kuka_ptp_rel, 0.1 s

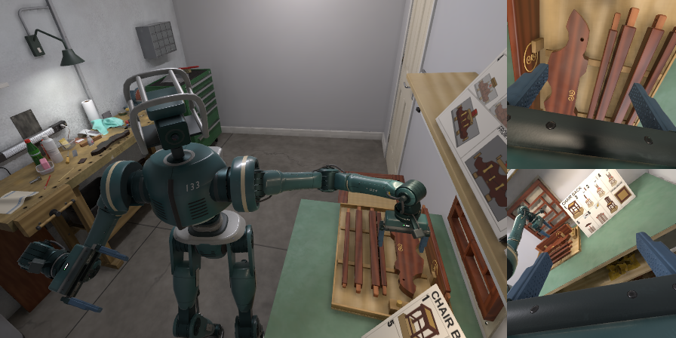R joints 31 28 -4 125 -83 79 -1, 396 -86 1157, 16 96 -23, 89 -24 -39, 110. L joints -58 53 84 89 -111 106 -55, 113 696 978, 3 3 -100, -23 -97 -4, 106. Torso joints 414. Base. Camera 772 361 1713, -83 -14 -54, -10 99 -10

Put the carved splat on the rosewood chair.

R: PTP_REL {A1 0.42, A2 0.02, A3 -0.05, A4 -0.06, A5 0.06, A6 0.06, A7 0.33}
L: PTP_REL {A1 0.08, A2 2.78, A3 -1.18, A4 -5.90, A5 -4.09, A6 0.11, A7 -3.50}
SET_torso({t1 -2.1})
